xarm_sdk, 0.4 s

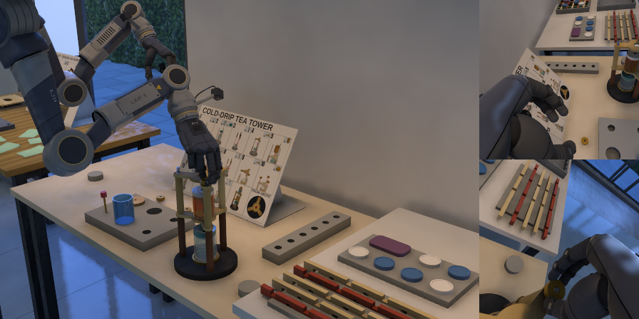R 469 -313 265, 2 1 -100, 21 -98 0, 19, tips 14 28 125, 23 61 125, 6 63 125, -10 43 56, -22 41 51. L 463 159 396, -24 -35 -91, -82 58 0, 32, tips 15 -24 124, 24 -70 125, 6 -70 125, -10 -40 66, -21 -39 60. Base. Camera 130 -1524 772, 31 89 -35, 94 -33 -2
right.set_servo_cartesian([469.1, -313.5, 264.9, -179.9, -1.1, 12.4])
right.set_gripper_position(169)
right.move_thumb(14.3, 28.0, 124.6)
right.move_index(23.4, 60.8, 125.0)
right.move_middle(5.6, 63.4, 125.5)
right.move_ring(-9.7, 43.1, 55.6)
right.move_little(-21.8, 41.5, 51.0)
left.set_servo_cartesian([463.0, 158.7, 396.0, -179.9, -25.1, -125.3])
left.set_gripper_position(280)
left.move_thumb(14.7, -23.5, 124.2)
left.move_index(23.6, -70.2, 125.5)
left.move_middle(6.1, -70.1, 124.7)
left.move_ring(-9.8, -40.1, 65.9)
left.move_little(-21.2, -38.8, 59.7)
base.move(0.0, 0.0, 0.0)

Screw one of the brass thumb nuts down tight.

right.set_servo_cartesian([468.3, -314.7, 264.4, -179.9, -0.3, 15.4])
right.set_gripper_position(36)
right.move_thumb(14.8, 38.5, 122.1)
right.move_index(23.4, 57.8, 124.5)
right.move_middle(5.7, 58.9, 124.5)
right.move_ring(-9.8, 43.4, 55.4)
right.move_little(-21.5, 41.5, 51.0)
left.set_servo_cartesian([463.2, 158.5, 395.9, -179.9, -25.2, -125.3])
left.set_gripper_position(283)
left.move_index(23.7, -71.0, 125.4)
left.move_middle(6.1, -69.5, 124.7)
left.move_ring(-9.9, -40.3, 65.4)
left.move_little(-20.9, -38.8, 59.7)
base.move(-0.1, 0.0, 0.0)
